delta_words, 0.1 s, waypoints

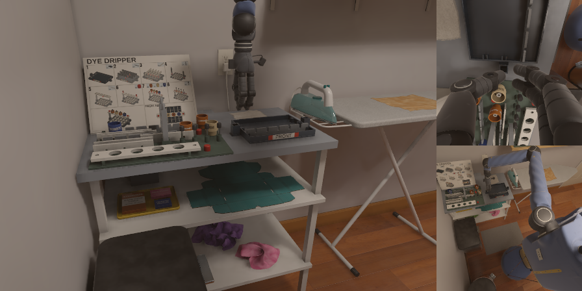R 82 275 1032, 0 100 -1, 28 -1 -96, 12, tips 0 -18 177, 15 17 178, -15 16 178. Base. Camera 402, 0 39 92, 100 0 0

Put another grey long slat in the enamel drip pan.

R left 77 up 23 away 1 tipnear 2 tipright 1 open 1t500501500i500499500m500500500 B500500500
